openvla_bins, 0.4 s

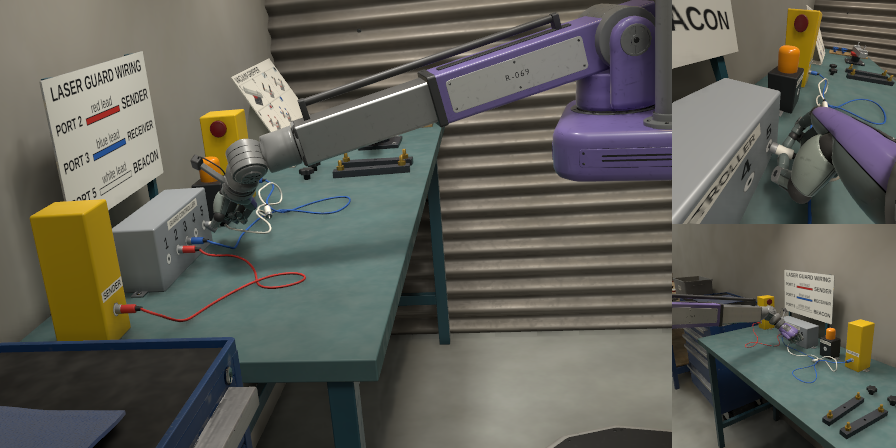R -248 11 1724, -44 83 34, 15 -31 94, 0, tips 17 36 104, 19 58 103, 7 33 70, -8 29 64, -17 31 56. Base. Camera 527, -11 -95 -29

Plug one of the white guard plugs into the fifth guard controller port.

124 128 129 128 128 128 1 128 128 128 128 128 128 128 128 128 128 128 128 128 128 128 128 128 128
